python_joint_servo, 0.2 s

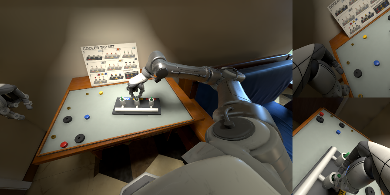R joints 45 70 -36 134 86 -65 4, 519 -195 104, 0 0 -100, 43 90 0, 4, tips 16 37 134, 17 65 135, 7 49 68, -11 46 61. L joints 85 86 -64 120 -94 67 -138, 528 237 225, 0 0 -100, -96 26 0, 16, tips 15 -28 134, 16 -74 135, 7 -46 79, -11 -44 71. Torso joints 625. Base. Camera 126 -40 507, 62 -35 -70, -49 -87 0
right.servo_j([0.784, 1.228, -0.623, 2.337, 1.493, -1.135, 0.077])
right.gripper.move(0.004)
right.move_thumb(0.016, 0.037, 0.134)
right.move_index(0.017, 0.065, 0.135)
right.move_middle(0.007, 0.049, 0.068)
right.move_ring(-0.011, 0.046, 0.061)
left.servo_j([1.479, 1.509, -1.112, 2.090, -1.642, 1.170, -2.401])
left.gripper.move(0.016)
left.move_thumb(0.015, -0.028, 0.134)
left.move_index(0.016, -0.074, 0.135)
left.move_middle(0.007, -0.046, 0.079)
left.move_ring(-0.011, -0.044, 0.071)
torso.move(0.625)
base.move(0.000, 0.000, 0.000)

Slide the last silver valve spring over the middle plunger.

right.servo_j([0.770, 1.221, -0.632, 2.337, 1.471, -1.127, 0.075])
right.gripper.move(0.003)
right.move_thumb(0.016, 0.036, 0.134)
right.move_index(0.017, 0.066, 0.135)
left.move_middle(0.007, -0.047, 0.080)
